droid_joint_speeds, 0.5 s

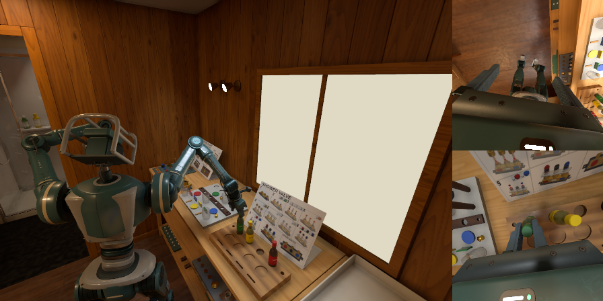R joints 122 23 100 126 -79 -54 -92, 131 -601 173, 15 -30 -94, -91 -42 0, 20. L joints 136 30 -104 94 -50 98 -118, 400 116 435, 0 0 -100, 0 -100 0, 110. Torso joints 467. Base. Camera -795 -366 893, 93 -15 -34, -16 -99 0

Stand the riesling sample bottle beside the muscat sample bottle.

[-0.01, 0.07, 0.09, -0.02, 0.09, 0.06, -0.08, 1.00, 0.00, -0.01, 0.00, -0.01, 0.00, 0.00, 0.00, 0.00, -0.002, 0.000, 0.000, 0.000]
